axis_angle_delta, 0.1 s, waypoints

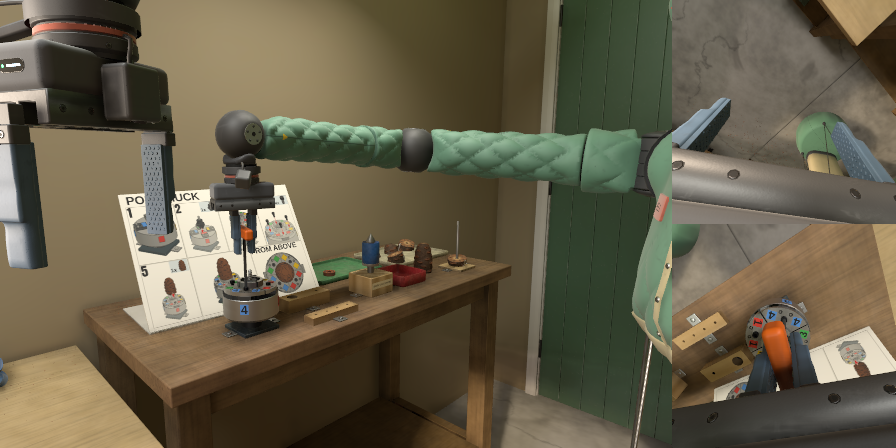R 865 77 175, 0 0 -100, 72 69 0, 15. L 705 566 294, 0 0 -100, 0 -100 0, 110. Base. Camera 447 827 350, 30 -94 -16, -95 -30 -1

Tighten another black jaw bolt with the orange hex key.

right rotation: 0.00 0.00 -1.00 29.0; gripper: 0.0
left position: 0.0 0.0 0.0; rotation: 0.70 -0.69 0.18 0.1
base: 0.0 0.0 0.0
